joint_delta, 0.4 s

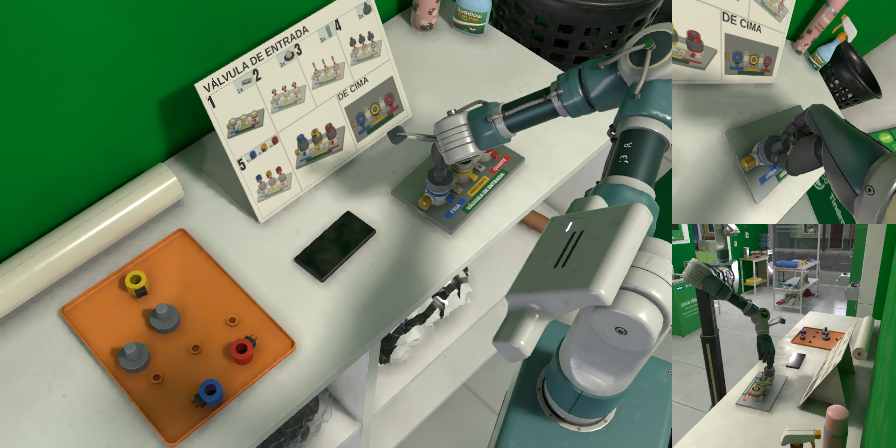R joints 10 108 -47 115 50 -58 113, 345 -548 1003, -1 2 -100, 29 -96 -2, 10, tips 17 29 125, 16 65 125, 7 44 72, -10 42 64, -22 41 57. Torso joints 811. Base. Camera 147 392 2127, 23 -54 -81, -91 -41 1

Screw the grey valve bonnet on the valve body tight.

R500500500500501500499492t484506500i515495500m500500500r500500500l500500500 B500500500
